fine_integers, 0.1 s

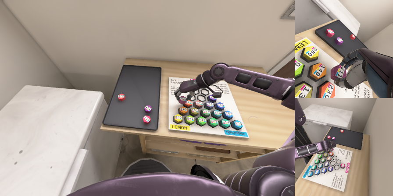R 430 -213 925, 0 0 -100, 22 98 1, 31, tips 13 17 105, 20 60 105, 5 60 105, -9 35 48, -18 35 43. Base. Camera 122 -9 1387, 57 -4 -82, -8 -100 0
43005,-21302,92489,3507,31211,80,3075,1285,1684,10464,1982,5998,10511,493,6040,10543,-876,3485,4753,-1808,3460,4306,0,0,0

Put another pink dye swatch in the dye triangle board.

44416,-27162,92437,3274,31234,-13,1601,1345,3104,10179,1935,5360,10376,472,5434,10388,-896,3498,4735,-1770,3465,4293,4,-2,-2
